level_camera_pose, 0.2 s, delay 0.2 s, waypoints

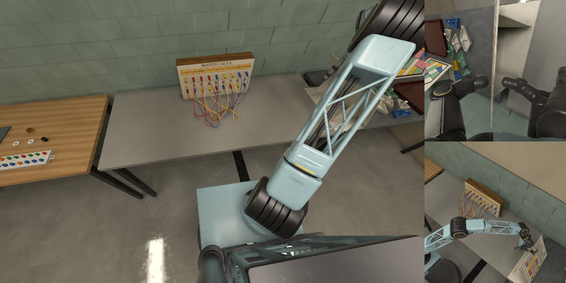R 775 510 769, 46 88 7, -87 47 -15, 24, tips 0 -25 158, 30 125 157, 0 23 160, -30 124 157. Base. Camera 782, 0 85 53, 100 0 0
R694627442546588507413547485024t500500500i500500500m500500500r500500500 B500500500

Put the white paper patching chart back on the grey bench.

R697634443545589508413546484024t500499500
